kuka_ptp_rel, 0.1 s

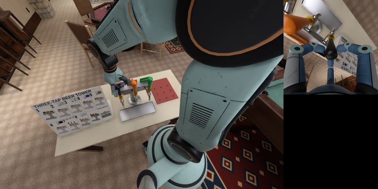R joints -21 6 114 -2 55 -68, 375 143 342, 0 1 -100, 1 100 1, 34, tips 0 -25 132, 22 12 132, -22 12 133. Torso joints 310. Base. Camera 29 176 788, 46 -26 -85, -49 -87 0

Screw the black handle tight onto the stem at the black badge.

PTP_REL {A1 0.02, A2 0.04, A3 -0.06, A4 0.03, A5 0.08, A6 -12.09}
GRIP(33.8)
